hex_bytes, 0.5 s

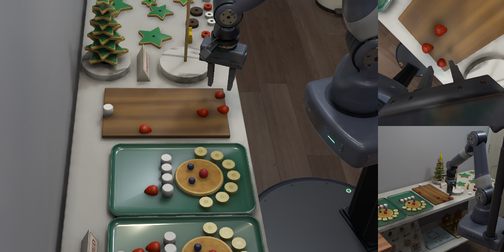R 136 1020 1284, 1 100 -1, -95 1 30, 41. Base. Camera 1081, 4 68 74, 100 -5 0

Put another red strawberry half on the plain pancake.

76B7EC83D7F37FB716A0E800800800
